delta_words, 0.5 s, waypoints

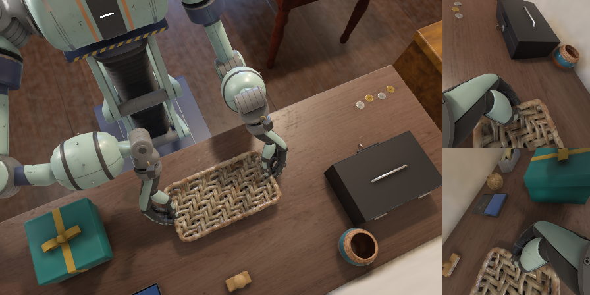R -109 890 152, 71 61 -37, -69 49 -52, 2, tips 17 48 121, 22 64 125, 4 66 127, -12 58 121. L 140 889 265, -18 62 -76, -84 -50 -21, 5, tips 16 -48 121, 22 -68 125, 4 -68 126, -12 -60 121. Camera 942, 1 93 36, 100 -1 0

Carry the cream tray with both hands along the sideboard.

R right 2 down 16 away 2 ccw 1 close 2t497507497i498490497m501489496r500498500 L left 3 down 16 near 1 cw 1 close 5t501490495i499513497m500507497r500501499
